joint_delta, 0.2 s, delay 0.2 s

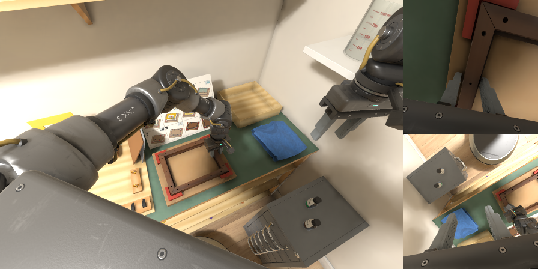R joints 132 24 -114 117 -68 32 157, 450 -170 462, 0 0 -100, -42 91 0, 50. L joints 81 1 -134 63 -46 10 -157, 565 111 44, 0 0 -100, -69 73 0, 34. Torso joints 839. Base. Head 20 52. Camera 121 25 767, 58 21 -79, 34 -94 0

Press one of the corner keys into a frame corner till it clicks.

R500500500500500500500500 L512508505521495495506500 B500500500 E500500
